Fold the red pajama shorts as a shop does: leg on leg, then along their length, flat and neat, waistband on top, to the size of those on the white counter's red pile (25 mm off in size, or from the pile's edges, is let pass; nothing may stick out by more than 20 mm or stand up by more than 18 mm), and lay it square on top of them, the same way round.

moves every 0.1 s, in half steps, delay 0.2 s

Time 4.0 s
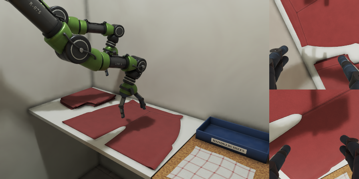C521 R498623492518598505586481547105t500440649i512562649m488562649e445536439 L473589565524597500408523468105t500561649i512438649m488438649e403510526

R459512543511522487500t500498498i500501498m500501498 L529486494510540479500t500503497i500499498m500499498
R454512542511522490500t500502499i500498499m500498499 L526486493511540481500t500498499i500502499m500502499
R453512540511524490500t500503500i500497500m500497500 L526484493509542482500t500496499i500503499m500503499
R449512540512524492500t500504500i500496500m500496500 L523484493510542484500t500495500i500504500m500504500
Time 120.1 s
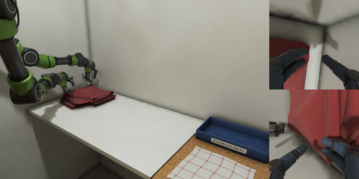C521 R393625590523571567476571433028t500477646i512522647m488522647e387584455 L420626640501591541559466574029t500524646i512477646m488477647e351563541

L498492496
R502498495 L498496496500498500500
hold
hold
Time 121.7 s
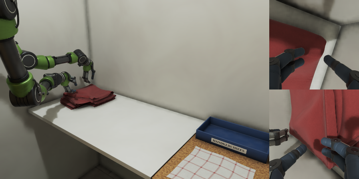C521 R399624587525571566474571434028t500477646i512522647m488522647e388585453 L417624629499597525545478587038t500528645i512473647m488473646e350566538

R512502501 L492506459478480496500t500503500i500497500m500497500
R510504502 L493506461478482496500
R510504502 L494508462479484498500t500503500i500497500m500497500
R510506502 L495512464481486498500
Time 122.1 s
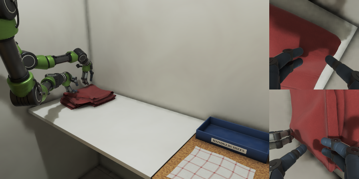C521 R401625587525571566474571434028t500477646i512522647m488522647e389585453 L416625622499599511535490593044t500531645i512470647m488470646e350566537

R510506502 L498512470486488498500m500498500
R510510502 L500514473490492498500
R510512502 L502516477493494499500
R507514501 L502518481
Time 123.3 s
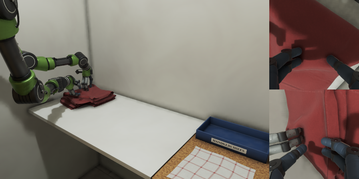C521 R405632589525571566474570434028t500477646i512522647m488522647e390584456 L417634613500600499526501597049t500534645i512467647m488467646e350567536

R504510500 L504512495
L503508496502500499500
hold
Lt500501501
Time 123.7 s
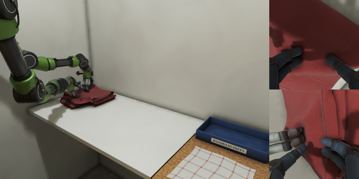C521 R406634589525571566474571434028t500477646i512522647m488522647e390583457 L418637613500600500526500596049t500534645i512467647m488467646e351566536

Lm500499501
Li500499500
Lt500501500
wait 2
L503500496
L506500495m500499500
L510500493
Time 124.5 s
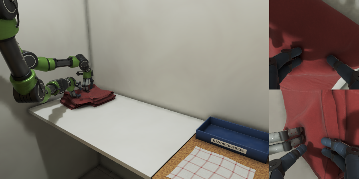C521 R406634589525571566474571434028t500477646i512522647m488522647e390583458 L418637613500600501526499596050t500534646i512467647m488467647e351566536

L512500489
L514500488
L517498489
L517498489
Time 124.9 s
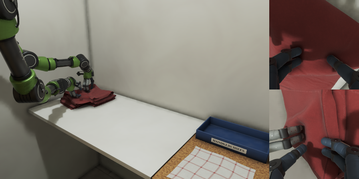C521 R406634589525571566474571434028t500477646i512522647m488522647e390583458 L419637612500600500526500596050t500534646i512467647m488467647e352565536

L517498489
L516500487
L514500488
L512500489
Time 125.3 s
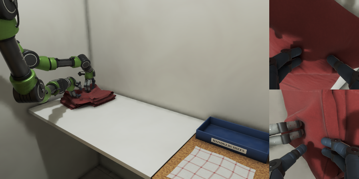C521 R406634589525571566474571434028t500477646i512522647m488522647e390583458 L422637611500600500526500596051t500535646i512467647m488467647e354564536

L510498493t500500499
L506498495
Lm500499499
Lt500499500
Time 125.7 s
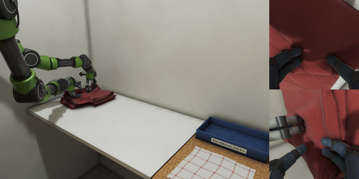C521 R406634589525571566474571434028t500477646i512522647m488522647e390583458 L424637609500600501526499596051t500535646i512467647m488467647e356563536

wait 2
R497494495
R498490492 Lt500499501m500500501
R497486490
R498482487 Lm500501501
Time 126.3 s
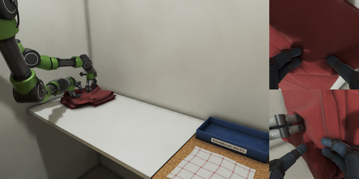C521 R406634589525571566474571434028t500477646i512522647m488522647e390583458 L424637609500600501526499596050t500534645i512467647m488466646e356563536

R500482487500502500500
R502480483
R506480481 Li500500501
R510480479500502500500
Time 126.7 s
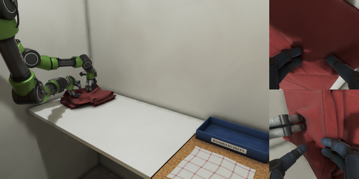C521 R405631588525571566474571434028t500477646i512522647m488522647e390584455 L425637609500600501526499596050t500534646i512467647m488467647e356563536

R517480476500504500500
R526484471500506500500 Lt500500499
R535486468500508500500
R544486468500508500500
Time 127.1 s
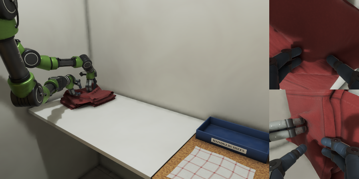C521 R407628585526571565473570434028t500477646i512522647m488522647e390585452 L424637609500600501526499596050t500534646i512467647m488467647e356563536

R552488471500510500500 Li500500499
R561492473500512500500
R565494482500514500500
R570496491500516500500 Lt500500501
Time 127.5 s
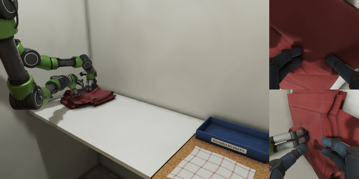C521 R412627580529571564471570435028t500477646i512522647m488522647e392587447 L424637609500600501526499596050t500534645i512467647m488467647e356563536

R570496505500516500500
R569498516499516498500 Lm500500499
R565500530500516500500
R562502538498516501500
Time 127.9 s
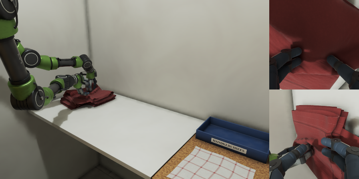C521 R425626578534571561465570438028t500477646i512522647m488522647e393586448 L425637609500600501526499596050t500534646i512467646m488467647e356563536

R557502545498514501500
R552504545498512501500
R545506544498510501500
R538508539500508500500
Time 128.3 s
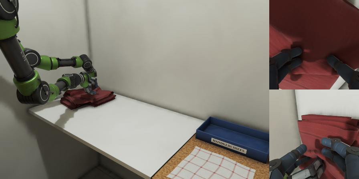C521 R436627584539572557459570441028t500477646i512522647m488522647e396583457 L425637609500600501526499596050t500534646i512467646m488467646e356563536

R533510533 Lm500500501
R527512527500504500500
R520514521
R514514515 Lt500499499
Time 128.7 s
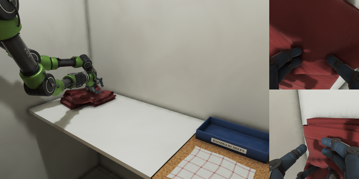C521 R442628591542572555456569442028t500477646i512522647m488522647e398578467 L425637609500600501526499596050t500534646i512467646m488467646e356563536

R509514509
R508512507500498500500
R506514504 Li500500501
R505512502
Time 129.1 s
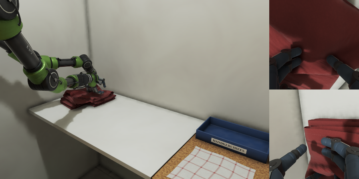C521 R446631595542572555455569443028t500477646i512522647m488522647e400575473 L425637609500600501526499596050t500534645i512467646m488467647e356563536

R503510501
R502508499 Lt500501500
R502506499
R503502496 Lt500500501
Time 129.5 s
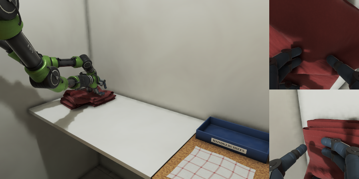C521 R447633596542572555456569442028t500477646i512522647m488522647e401573475 L425637609500600501526499596050t500534645i512467647m488467647e356563536

R504500495
R507498492 Li500500499
R508498489
R508498489
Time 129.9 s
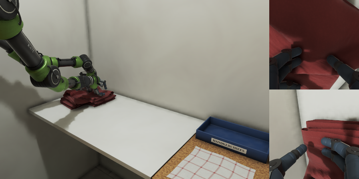C521 R447634596542573555456569442028t500477646i512522647m488522647e401572476 L424637609500600501526499596050t500534646i512467647m488467647e356563536

R508498489
R506498490
R504498491 Lm500500499
R504498494
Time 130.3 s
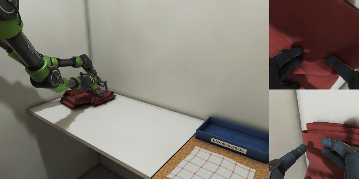C521 R448635595542573555456569442028t500477646i512522647m488522647e402573475 L425637609500600501526499596050t500534646i512467646m488467647e356563536

hold
Lt500500499
hold
Lm500500501
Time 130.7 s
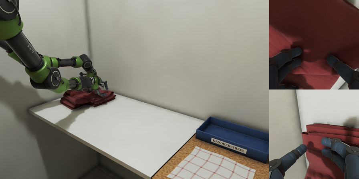C521 R449635594542573555456569442028t500477646i512522647m488522647e402574474 L425637609500600501526499596050t500534645i512467646m488467646e356563536

Li500500501
R500496496
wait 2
Lt500500501
R499498498
R499500498
R499502498 Li500500499
R499504498
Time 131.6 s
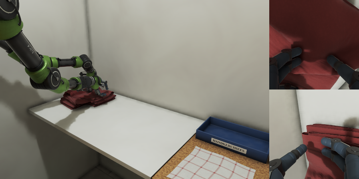C521 R450635594542573555456569442028t500477646i512522647m488522647e402574474 L425637609500600501526499596050t500534645i512467647m488467647e356563536

R501506497
hold
R500504496
R502502495
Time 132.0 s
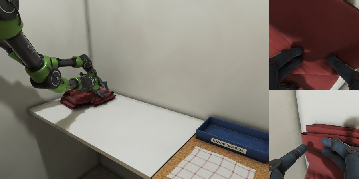C521 R449635594542573555456569442028t500477646i512522647m488522647e402573475 L425637609500600501526499596050t500534646i512467646m488467647e356563536

R504500494 Lt500499500
R506500490
R508500489
R508500489
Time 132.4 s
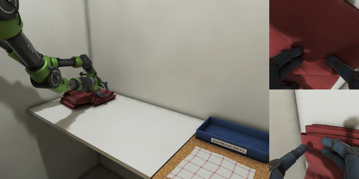C521 R450636594542573555456569442028t500477646i512522647m488521646e402573475 L424637609500600501526499596050t500534646i512467646m488467647e356563536

R508498489 Lt500500499m500500499
hold
Rm500503501
hold
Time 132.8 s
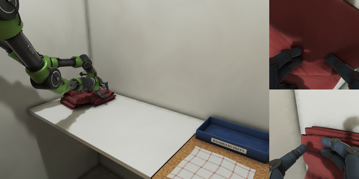C521 R451636592541573555456569442027t500477646i512522647m488520646e403574474 L425637609500600501526499596049t500534646i512467646m488467647e356563536

hold
R503498496m500503501 Li500500501m500500501
R504500495
R505500493m500504501 Lt500500501
R507500492
R508500489
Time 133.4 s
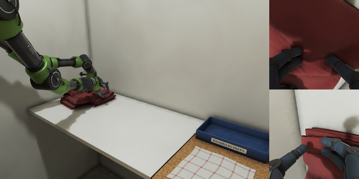C521 R452636592542573555456569442028t500477646i512522647m488521647e403574473 L424637609500600501526499596050t500534645i512467647m488467647e356563536

R510500488 Lt500499500
R508498489
R507498492
hold
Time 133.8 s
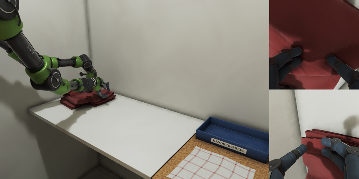C521 R453636591542573555456569442028t500477646i512522647m488521647e403575472 L425637609500600501526499596050t500534646i512467647m488467647e356563536

Li500500499
Rm500504500 Lm500499500
hold
hold
L501494497
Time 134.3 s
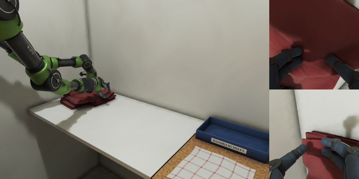C521 R454636590541573555456569442028t500477646i512522647m488522647e403575472 L425637609500600501526499596049t500534646i512467647m488467647e356563536

L500490496
L498484496
Rm500504501 L498482496
L497478499498500501500
L498476501
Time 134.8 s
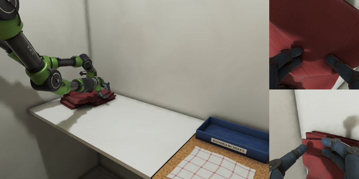C521 R454636590542573555456569442028t500477646i512522647m488522646e403575472 L425636609500600501526499596050t500534646i512467646m488467647e356563536

L497474504t500501500
Rm500503502 L496472505
L491470509503502501500
L489470513504502500500
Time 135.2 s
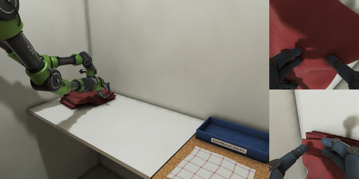C521 R454636590542573555456569442028t500477646i512522647m488522646e403575472 L425633609500600500526500596050t500534646i512467646m488467647e355563536

Rm500503501 L487468518509504500500
L486468521512506501500
L486468525514508502500
Rm500503500 L483468529515508503500
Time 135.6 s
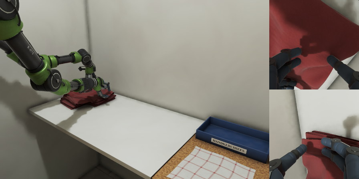C521 R454636590541573555456569442028t500477646i512522647m488522647e403575472 L423627612500600503528497596050t500534646i512467646m488467647e354565536

L480468531515510503500
L478468532515510503500
L479468533517510502500
L481470532517508502500
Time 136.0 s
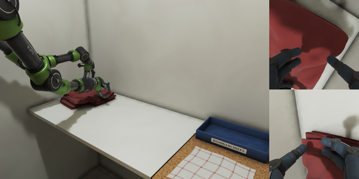C521 R454636590541573555456569442028t500477646i512522647m488522647e403575472 L420622617499599511533490594050t500534646i512467646m488467647e352566535

L482472530514508502500
L482476527513506503500
L483478524510506502500
L486482521510504502500
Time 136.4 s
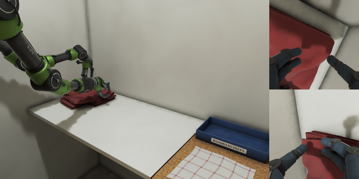C521 R454636590542573555456569442028t500477646i512522647m488522647e403575472 L417618623498598520538482591050t500534646i512467646m488467647e350568535

L489488514
hold
hold
hold
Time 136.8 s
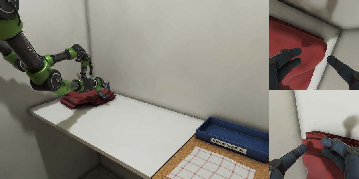C521 R454636590542573555456569442028t500477646i512522647m488522647e403575472 L415615627498597524540479589050t500534646i512467646m488467647e348568535

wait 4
R498494496
R499490498m500504500
R497486499
R497482499
R497478499
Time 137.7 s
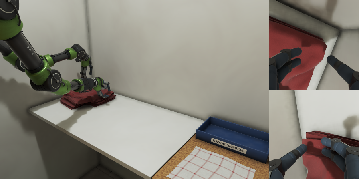C521 R454636590542573555456569442028t500477646i512522647m488522647e403575471 L415615627498597525540478589050t500534646i512467646m488467647e348568535

R498476496t500499499i500501500
R500474496m500498500
R503476492t500498500i500502500m500499500
R504474487m500499500
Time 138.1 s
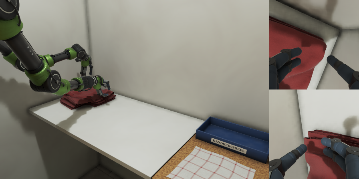C521 R454633591542573555456569442030t500477646i512522647m488525647e403576470 L415615627498597525540478589050t500534646i512467646m488467647e348568535

R508476480t500497500i500503500m500502500
R511474474500502500500
R517476467500504500500t500496500i500504500m500503500
R521476458500506500500
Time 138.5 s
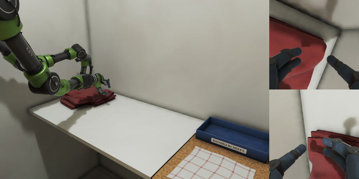C521 R454629589542573555456569442033t500475646i512524647m488525647e403578467 L415615627498597525540478589050t500534646i512467646m488467647e348568535

R525478451502508499500t500496500i500504500m500503500
R527480443502508499500
R532482439500510500500t500497500i500503500m500504500
R533482433500510500500t500498500
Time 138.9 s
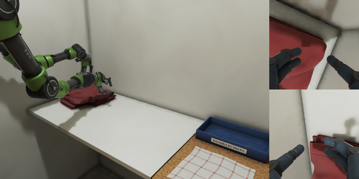C521 R457626583543573554454569444040t500471646i512528647m488528647e402581461 L415615627498597525540478589050t500534646i512467646m488467647e348568535

R536482430500510500500t500497500i500503500m500504500
R539484426500510500500
R539484426499510498500t500496500i500504500m500503500
R539486426499510498500
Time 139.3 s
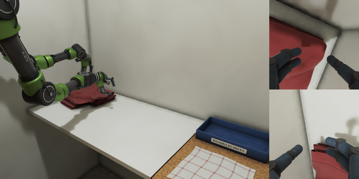C521 R462624574546572552452569446046t500468645i512531647m488531647e402584453 L415615627498597525540478589050t500534646i512467646m488467647e348568535

R537486427500510500500t500497500i500503500m500503500
R538488429500510500500i500502500
R535488433500510500500t500498500i500503500m500503500
R532490436500508500500t500498500
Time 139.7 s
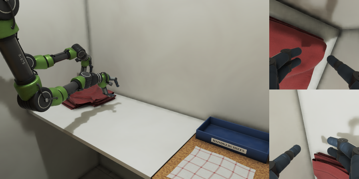C521 R470621561549573549449569449053t500464645i512534647m488534647e401587445 L415615627498597525540478589050t500534646i512467646m488467647e348568535

R530490440500508500500t500498500m500503500
R527490448t500498500i500502500m500502500
R524492454499506498500i500501500
R516494469
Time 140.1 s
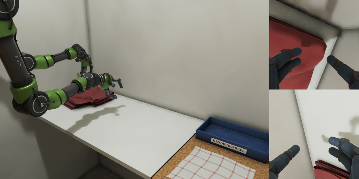C521 R475620552551573546446569451057t500462645i512537647m488536647e399588438 L415615627498597525540478589050t500534646i512467646m488467647e348568535

hold
R502498495502500499500
hold
hold
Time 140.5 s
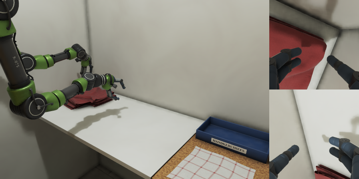C521 R479619544552573545445569453060t500461645i512538647m488538647e398589435 L415615627498597525540478589050t500534646i512467646m488467647e348568535

R497498499500500500500
L502498495499500498500i500499501
L508502489496498497500
R499498498 L514506484494494496500t500501500i500499500m500499500
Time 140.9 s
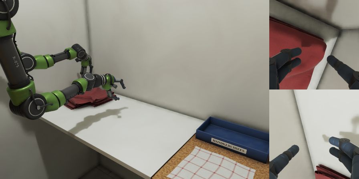C521 R479619545552572545445569453060t500461645i512538647m488538647e398589435 L415615627498597525540478589050t500534646i512467646m488467647e348568535

L520508478493492495500
L524510476490490494500t500502500i500499500m500498500
L525512474489488492500
L528514472486486491500t500502500i500498500m500498500
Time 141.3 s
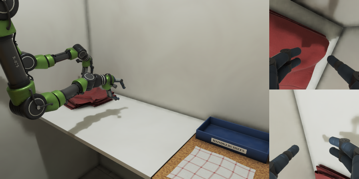C521 R479619545552572545445569453060t500461645i512538647m488538647e398589435 L417616625499598522537480591052t500535646i512466647m488466647e349568535

L530514471486486489500i500498500
L532514470486484489500t500503500i500497500m500497500
L531518468485484488500t500502500m500498500
L531518468483484489500t500503500i500497500m500497500
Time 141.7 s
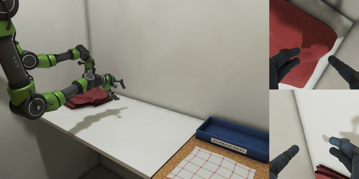C521 R479619544552572545445569453060t500461645i512538647m488538647e398589435 L422619620503599514529486595055t500537645i512464647m488464647e352566536

L531518468483484489500
L532520470484484490500t500503500i500497500m500497500
L530520471486484489500
L527520475487486489500t500503500i500497500m500497500
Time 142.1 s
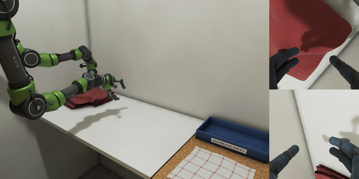C521 R479619544552572545445569453060t500461645i512538647m488538647e398589435 L428622615508600505519493598061t500540645i512461647m488462647e355563537

L523522475488486490500t500502500
L520522478489488492500i500498500m500498500
L518522482492490493500t500501500
L512522485495492494500
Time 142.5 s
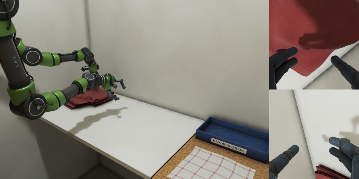C521 R479619544552572545445569453060t500461645i512538647m488538647e398589435 L433626611514599499510500599066t500543645i512459647m488459647e358561537

L509524486496494493500
L508522489497494495500i500499500m500499500
L505522493
L504520495501496497500
